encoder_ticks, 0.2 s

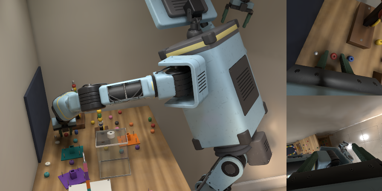R joints 162 -2 26 125 23 110 79, 31 -380 483, 35 0 -94, -77 -57 -28, 110. L joints 105 38 -112 62 -67 37 152, 674 287 18, 38 -32 -87, -65 -76 0, 37. Torso joints 450. Base. Camera -442 1252 765, 51 -78 -37, -85 -52 -6
3892,2027,2349,3474,2315,3300,2950,110,3241,2481,777,2748,1282,2472,3781,37,450,0,0,2048

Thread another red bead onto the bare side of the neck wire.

3892,2027,2349,3474,2315,3300,2950,110,3241,2480,776,2748,1282,2472,3782,0,450,0,0,2048
